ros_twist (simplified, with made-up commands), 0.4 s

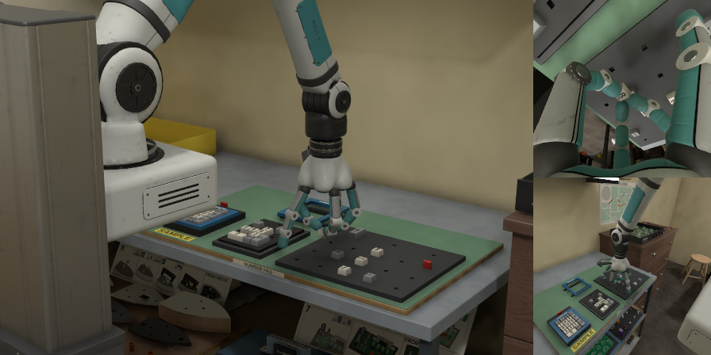R 532 3 63, 0 0 -100, 11 -99 0, 15, tips 0 -15 133, 90 -29 145, 9 13 133, -9 13 134, -90 -29 145. Base. Camera -658 -990 640, 69 66 -29, 69 -72 0

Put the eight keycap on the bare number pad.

twist: {linear: {x: -0.021, y: 0.262, z: -0.004}, angular: {x: 0.00, y: 0.00, z: 0.00}}
gripper: {position: 0.000}
thumb: {thumb_x: 0.000, thumb_y: 0.000, thumb_z: 0.000}
index: {index_x: 0.000, index_y: 0.000, index_z: 0.000}
middle: {middle_x: 0.000, middle_y: 0.000, middle_z: 0.000}
ring: {ring_x: 0.000, ring_y: 0.000, ring_z: 0.000}
little: {little_x: 0.000, little_y: 0.000, little_z: 0.000}
cmd_vel: {linear: {x: 0.000, y: 0.000}, angular: {z: 0.000}}
